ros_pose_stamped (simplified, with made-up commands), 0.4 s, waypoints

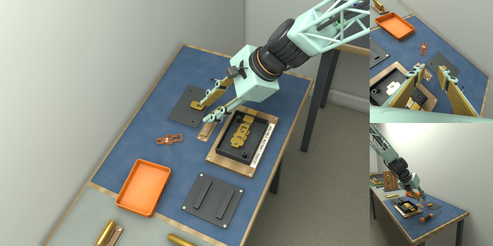R 1032 -241 77, 58 20 -79, 53 -83 19, 45. Camera 683 345 990, 35 -46 -82, -88 -45 -13
pose: {position: {x: 1.0319, y: -0.2407, z: 0.0772}, orientation: {x: -0.899, y: -0.294, z: -0.325, w: 0.003}}
gripper: {position: 0.0452}

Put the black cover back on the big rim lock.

pose: {position: {x: 1.0754, y: -0.2660, z: 0.0652}, orientation: {x: -0.893, y: -0.080, z: -0.444, w: 0.001}}
